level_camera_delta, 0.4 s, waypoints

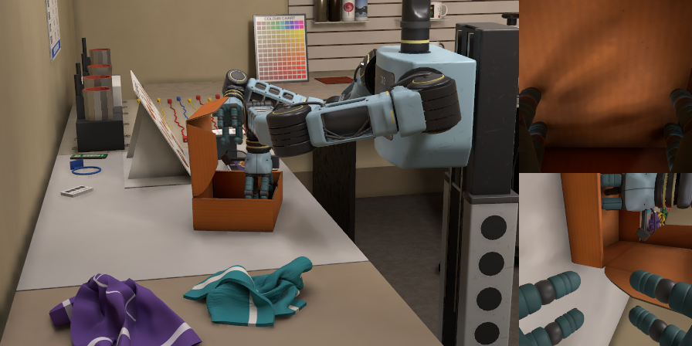R -90 434 1984, -7 49 -87, -8 -87 -48, 36, tips 19 -26 111, 19 26 111, -19 28 113, -19 -26 111. L -10 561 1789, 0 100 0, 12 0 99, 112, tips 18 66 131, 19 -66 131, -19 -66 131, -19 67 131. Base. Camera 575, 0 26 97, 100 2 0

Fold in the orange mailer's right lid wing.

R458532485527500496501t500500500i500500500m500499497r500500500 L500510500500500500490t500496502i500509503m500509504r500493502 B500500500
